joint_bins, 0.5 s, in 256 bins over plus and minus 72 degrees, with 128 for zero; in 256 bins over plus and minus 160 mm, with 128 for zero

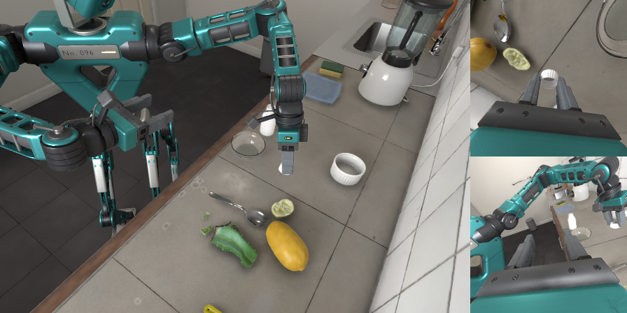R joints 95 -1 -91 57 -4 76 -78, 380 187 235, -69 71 -16, 72 68 -14, 58. L joints -16 109 9 96 -81 67 -98, 441 505 79, 26 10 -96, -91 35 -21, 34. Torso joints 121. Camera 912 248 638, -67 16 -73, 16 98 6

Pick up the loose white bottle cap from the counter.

116 129 131 138 141 106 129 157 170 78 140 145 111 171 131 83 127
